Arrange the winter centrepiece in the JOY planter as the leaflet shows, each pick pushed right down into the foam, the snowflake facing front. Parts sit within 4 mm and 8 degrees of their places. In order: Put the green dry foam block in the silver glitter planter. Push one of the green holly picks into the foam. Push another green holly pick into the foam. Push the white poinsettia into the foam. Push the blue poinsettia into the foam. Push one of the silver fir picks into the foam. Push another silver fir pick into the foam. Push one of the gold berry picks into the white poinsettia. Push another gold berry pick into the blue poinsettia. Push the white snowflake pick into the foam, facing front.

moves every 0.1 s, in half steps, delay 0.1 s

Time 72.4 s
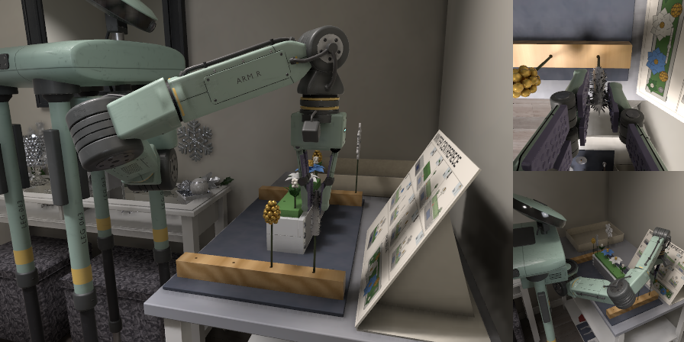C513 R522550410498600501595503470016e439518398

hold
hold
hold
R500480500
R499458501
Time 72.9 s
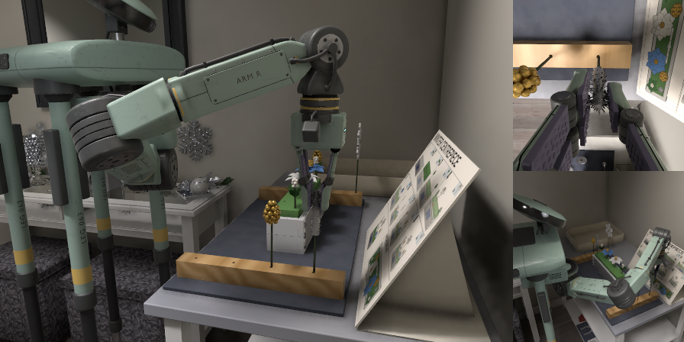C513 R522548410498600501595503470016e439518398

R496436507e503466514
R492430517e500460517
R476438544500500500500e490462516
R460456574e476472513
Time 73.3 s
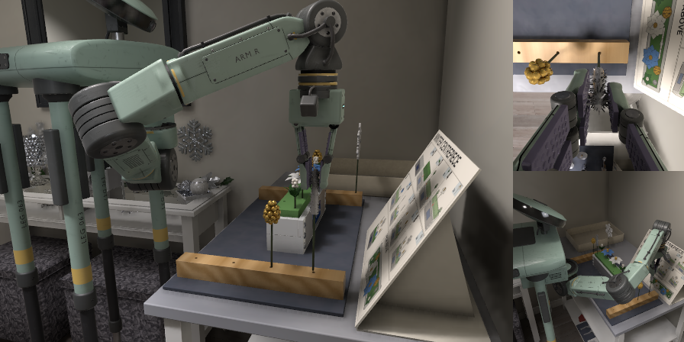C513 R521536413498600501595502470016e439510401

R451470589e469476511
R449476593500500500500e472478511
R448478598e475476511
R451478600e480472514
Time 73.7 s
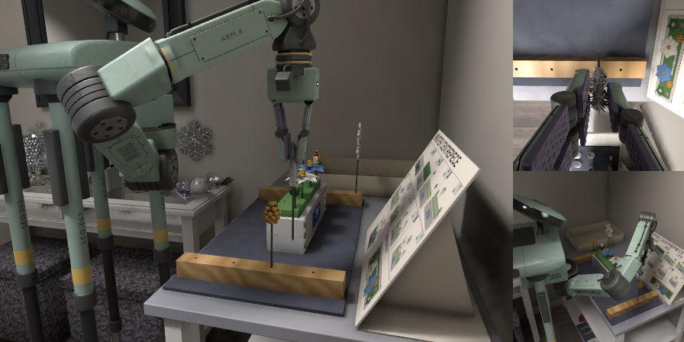C513 R511530431499600500595501470016e433505404

R461472602e493464521
R476466600501502499500e513464524
R503462596e552476518
R524464586e582488514
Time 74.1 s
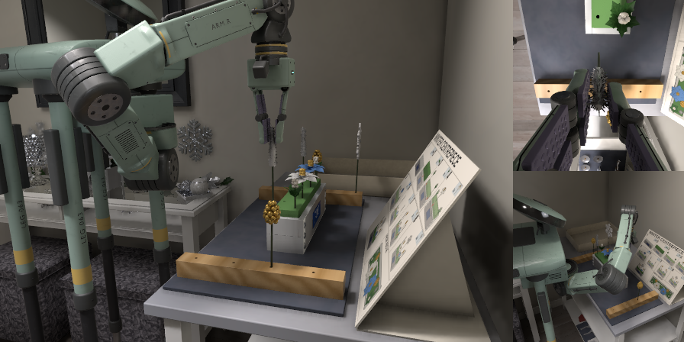C513 R504524451500600499595500469016e436498408

R528486562e581504507
R521510535e549512501
R510516513
R503508506
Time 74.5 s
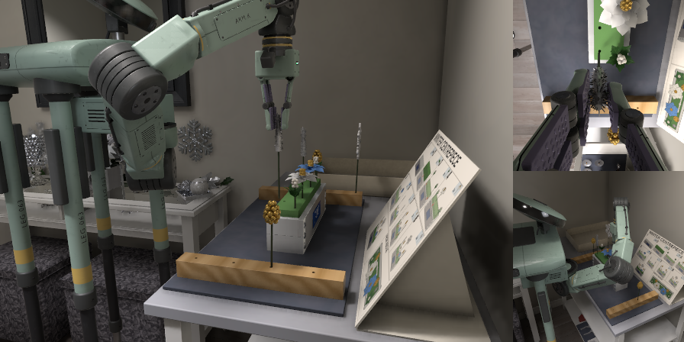C513 R509522463500600500595500469016e448499409

hold
R500500500
R500500497
R497506492
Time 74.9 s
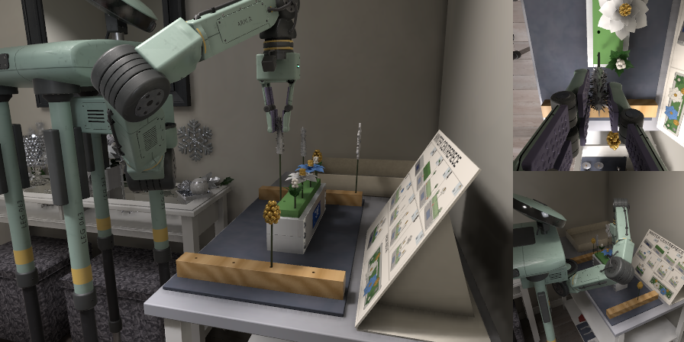C513 R509522463500600500595500469016e447499409

R496512487
R497512489
R500510494
R499510499
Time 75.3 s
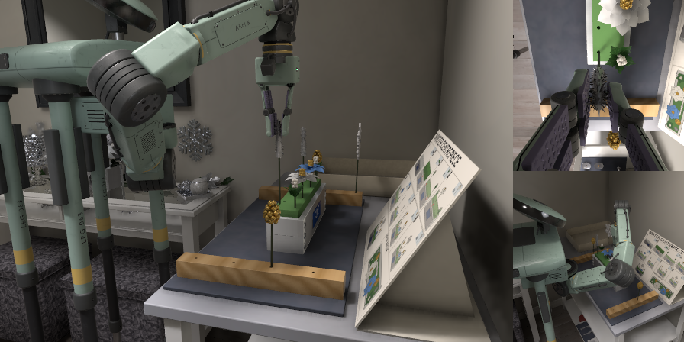C513 R509525461500600500595500469016e446501407

R500512500
R500516500
R500520500
R500528500e494508494
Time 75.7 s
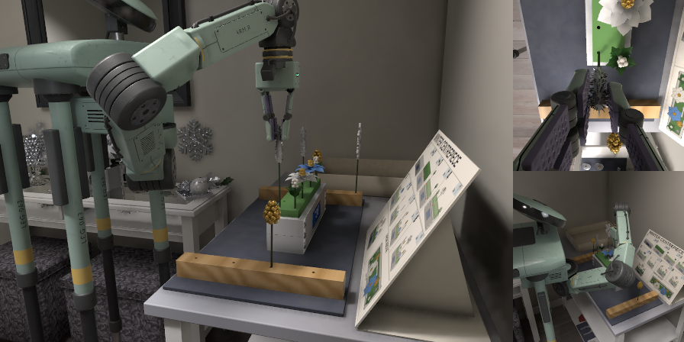C513 R509528461500600500595500469016e446503406

R500532500
R500534500
R500530500
R500526500
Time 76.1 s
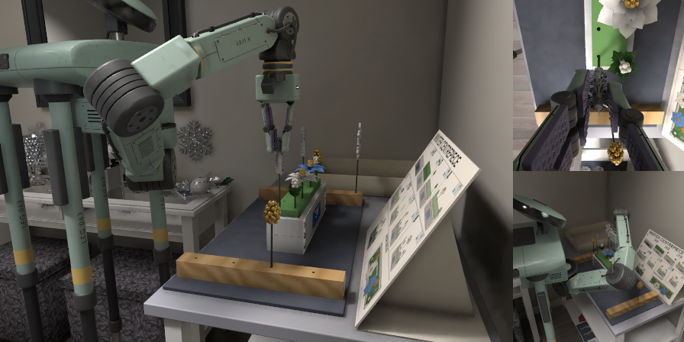C513 R509535461500600500595500469016e446506405

R500522500
R500516500
R500512500
R501504499
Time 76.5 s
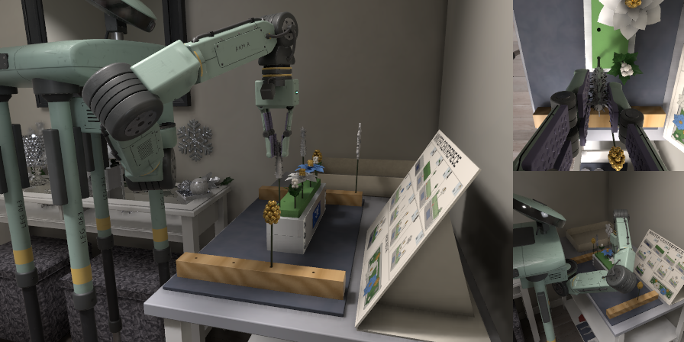C513 R508536461500600500595500469016e445506404

R500494500
R500492500
Re497492503
hold
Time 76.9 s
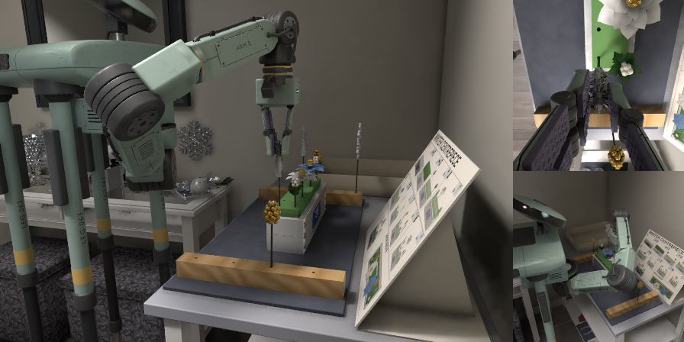C513 R509535461500600500595500469016e446506405

hold
R500504500
R500508500500500500514
hold
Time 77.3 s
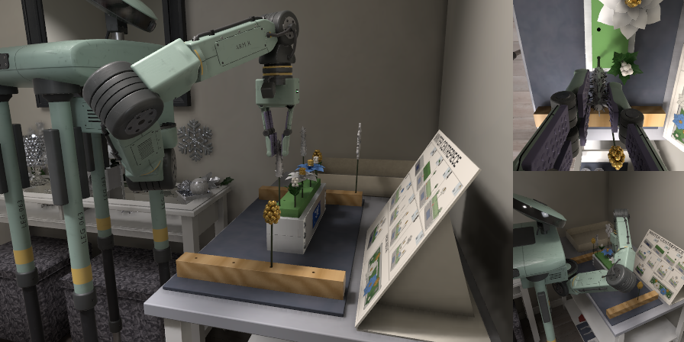C513 R508536461500600500595500469017e445506404

hold
hold
hold
hold
R500482500500500500516
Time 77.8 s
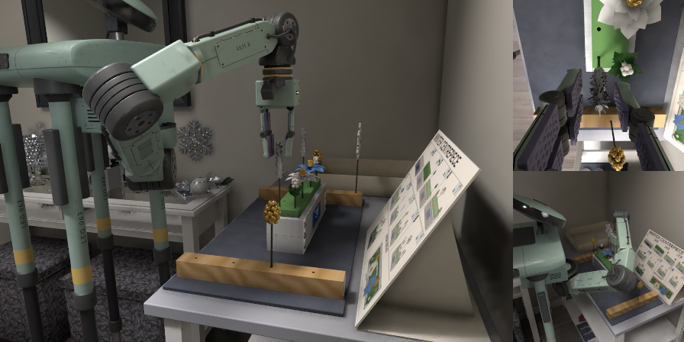C513 R508536461500600500595500469030e445506404

R500460497
R499442484e496478513
R497444469e489484508
R493474439500498503500e479510490
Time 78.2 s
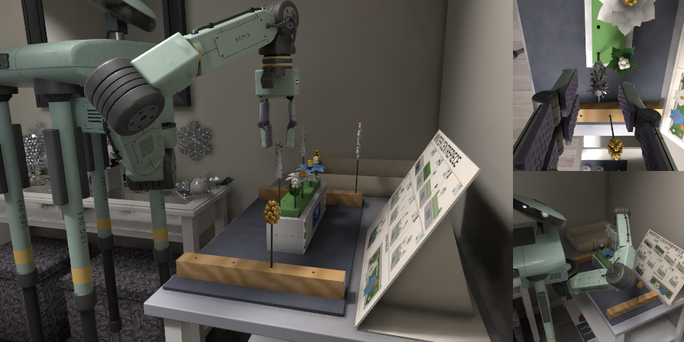C513 R508527459500600500595500469045e444503406

R491512415e469536475
R490534400e458548469
R489538401e452542475
R489536404499500501500e446530483
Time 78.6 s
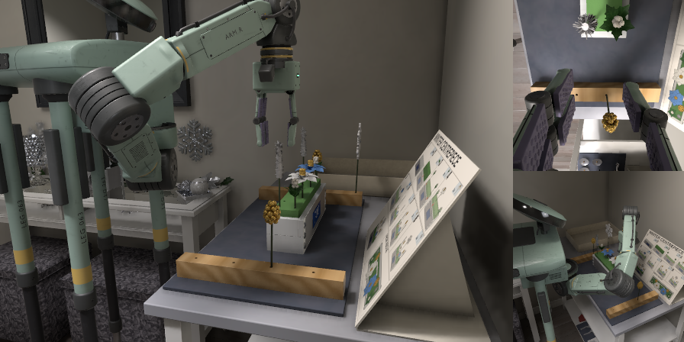C513 R506530439499600501595502470046e436511401

R490538405e439508496
R490544408500500503500e435496503
R490546419e443494506
R493544445e466506500
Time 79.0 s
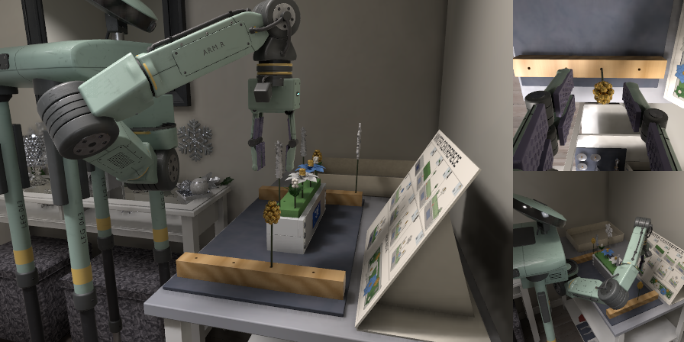C513 R504538422497600502595503470046e424512400

R496538470
R499522490
hold
hold
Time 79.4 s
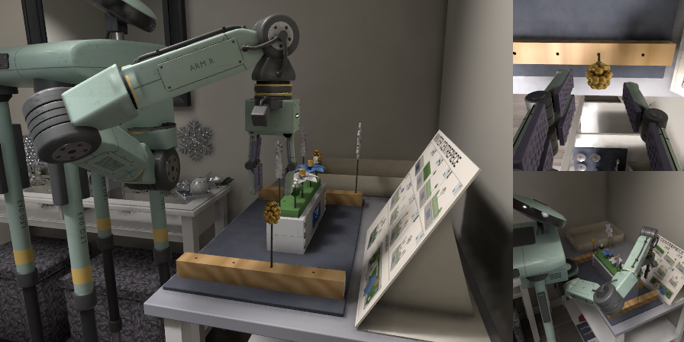C513 R503544416497600501595503470046e422515400

R501500501
hold
hold
R500514500
R499528501
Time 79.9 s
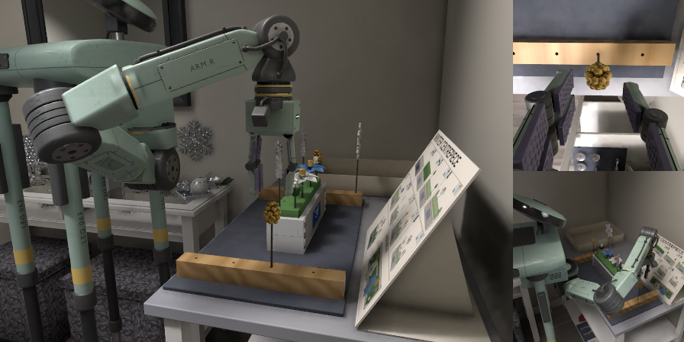C513 R504545417497600501595503470046e422515399

R499540501
R499544499e492518494
R499542499
R499536499
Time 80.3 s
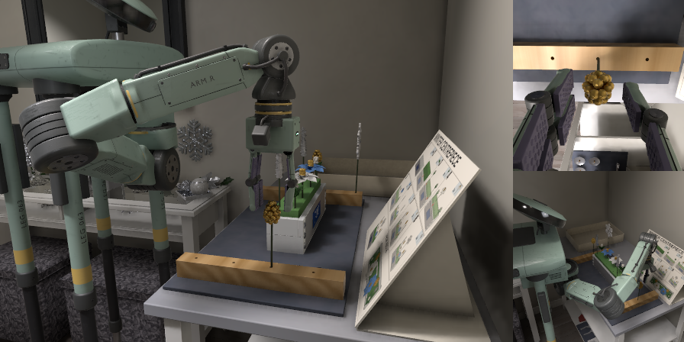C513 R503554417497600501595503470046e421519398

R500520500
hold
hold
R500500500500500500470
hold
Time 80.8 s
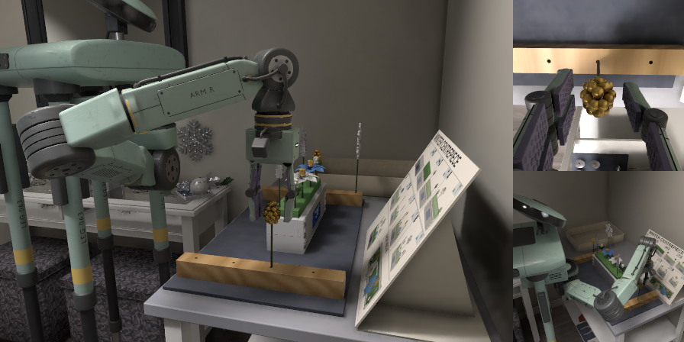C513 R503556417497600501595503470046e420521398

hold
hold
hold
hold
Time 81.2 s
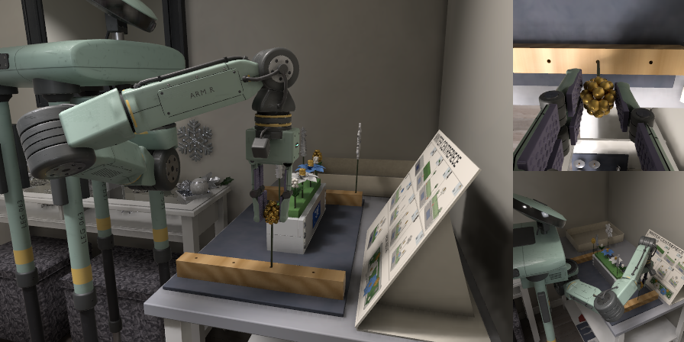C513 R503556417497600501595503470029e420521397

hold
hold
hold
hold
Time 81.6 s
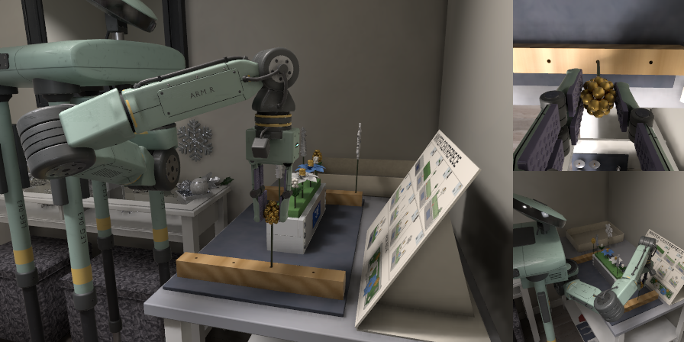C513 R503556417497600501595503470029e420521397

R500480500
R499460501
R499440504e506466511
R496432510e504460516
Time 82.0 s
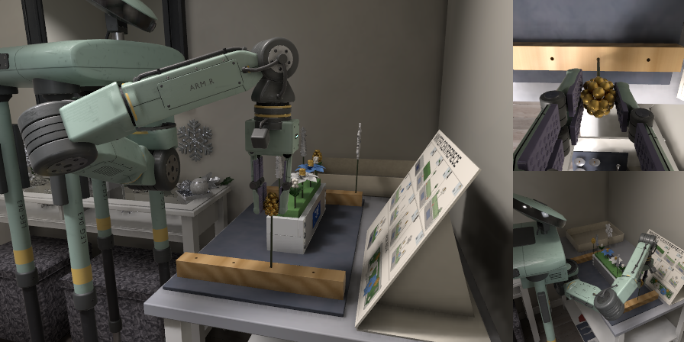C513 R503549417498600501595503470029e421517399

R483434537e497460517
R470444564e489466517
R460456582499500499500e482466518
R458462591e483466520
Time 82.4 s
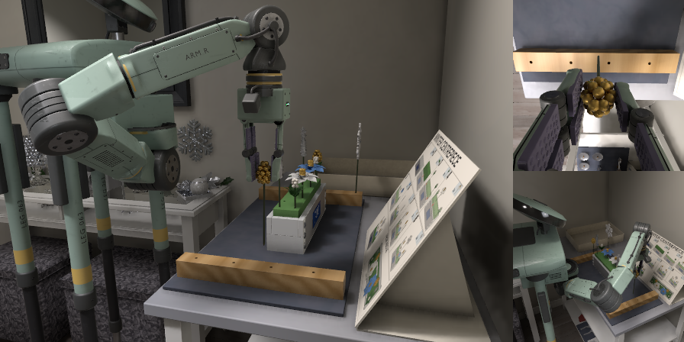C513 R498537428498600500595502470029e419509402

R462464592e496476513
R468464595e517486506
R486462593e540480506
R507460592e569476507
